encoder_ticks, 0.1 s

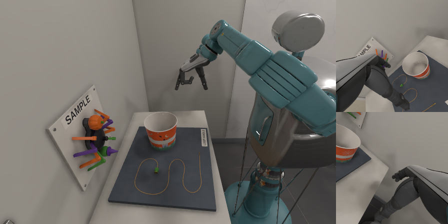R joints 130 72 -104 120 80 -76 49, 469 -318 290, 0 0 -100, 100 0 0, 96, tips 15 -12 123, 21 106 124, 4 106 125. L joints 135 28 -92 104 91 -88 76, 466 82 394, 0 0 -100, -100 0 0, 72, tips 15 12 123, 15 -105 124, 6 -43 75. Torso joints 325. Base. Camera 461 717 686, 14 -83 -54, -99 -12 -7
3529,2867,864,3412,2963,1187,2609,96,15,-12,123,21,106,124,4,106,125,3581,2372,1002,3233,3082,1042,2908,72,15,12,123,15,-105,124,6,-43,75,325,0,0,2048

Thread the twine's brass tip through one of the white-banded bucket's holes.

3529,2867,864,3412,2963,1187,2609,96,15,-12,123,19,106,124,4,91,125,3581,2372,1002,3232,3082,1042,2908,72,15,12,123,15,-106,124,6,-43,75,325,0,0,2048
